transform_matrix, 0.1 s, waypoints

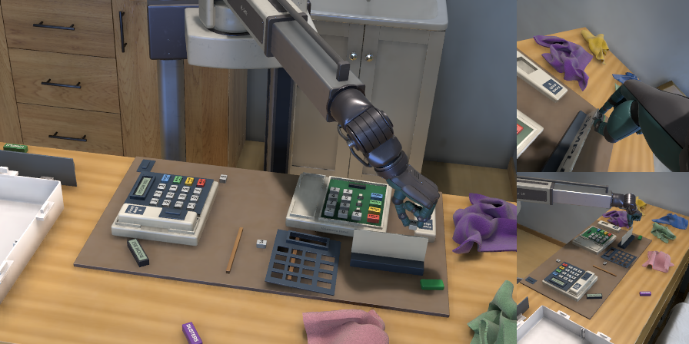R 811 289 124, 1 -3 -100, 28 96 -2, 0, tips 15 37 121, 16 63 122, 7 32 72, -8 28 65, -17 31 57. Base. Camera 1986 -190 1025, -83 12 -54, 12 99 3
matrix: -0.959 0.282 0.006 0.811 0.282 0.959 -0.026 0.289 -0.013 -0.023 -1.000 0.124; gripper: 0.000; thumb: 0.015 0.037 0.121; index: 0.016 0.063 0.122; middle: 0.007 0.032 0.072; ring: -0.008 0.028 0.065; little: -0.017 0.031 0.057
base: 0.000 0.000 0.000

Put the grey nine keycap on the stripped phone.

matrix: -0.941 -0.337 0.027 0.726 -0.338 0.939 -0.069 0.281 -0.003 -0.074 -0.997 0.125; thumb: 0.016 0.045 0.117; index: 0.016 0.055 0.121; middle: 0.007 0.033 0.070; ring: -0.008 0.028 0.063; little: -0.016 0.031 0.058
